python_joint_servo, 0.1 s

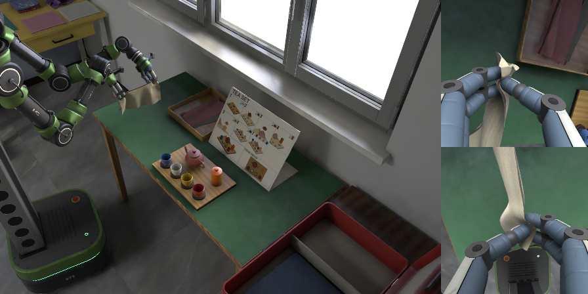R joints -34 15 108 21 -88 120, 522 82 180, 34 -6 -94, 4 -100 8, 0, tips 0 11 139, 12 20 145, -12 22 145. L joints -4 25 89 42 -76 114, 703 95 186, 34 -12 -93, 33 -91 24, 0, tips 0 -9 139, 12 -21 145, -12 -20 145. Torso joints 595. Base. Camera 234 -1558 1338, 33 65 -69, 89 -45 0
right.servo_j([-0.592, 0.260, 1.881, 0.368, -1.544, 2.093])
right.gripper.move(0.000)
right.move_thumb(0.000, 0.011, 0.139)
right.move_index(0.012, 0.020, 0.145)
right.move_middle(-0.012, 0.022, 0.145)
left.servo_j([-0.066, 0.440, 1.551, 0.731, -1.320, 1.982])
left.gripper.move(0.000)
left.move_thumb(0.000, -0.009, 0.139)
left.move_index(0.012, -0.021, 0.145)
left.move_middle(-0.012, -0.020, 0.145)
torso.move(0.595)
base.move(0.000, 0.000, 0.000)

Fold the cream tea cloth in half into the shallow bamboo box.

right.servo_j([-0.523, 0.240, 1.899, 0.357, -1.512, 2.005])
right.move_thumb(0.000, 0.022, 0.131)
right.move_index(0.012, 0.005, 0.140)
right.move_middle(-0.012, 0.006, 0.140)
left.servo_j([-0.125, 0.483, 1.467, 0.723, -1.204, 1.930])
left.move_thumb(0.000, -0.021, 0.131)
left.move_index(0.012, -0.008, 0.140)
left.move_middle(-0.012, -0.006, 0.140)
